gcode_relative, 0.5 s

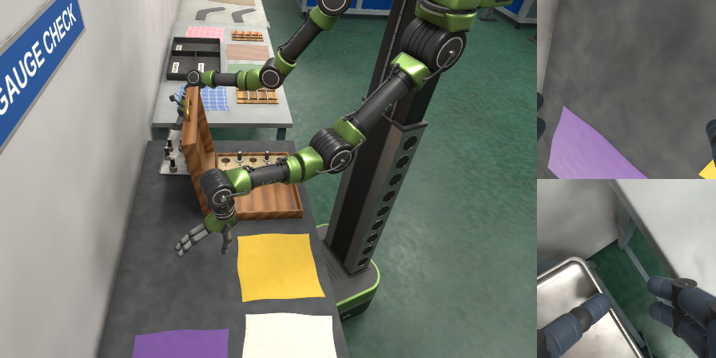R 551 -579 25, 11 -25 -96, -76 -65 8, 30, tips 0 -22 145, 12 25 146, -12 25 146. L 727 221 135, 48 0 -88, -88 0 -48, 126, tips 0 75 145, 12 -74 147, -12 -74 147. Base. Camera 919 876 1015, -38 -65 -66, -89 45 7

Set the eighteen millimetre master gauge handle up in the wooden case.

T1 G91 G1 X-3.0 Y-8.2 Z0.6 A0.0 B0.0 C0.0 S32.8
T1 M100 (thumb) 0.0 -3.7 0.8
T2 G91 G1 X-0.2 Y0.3 Z0.1
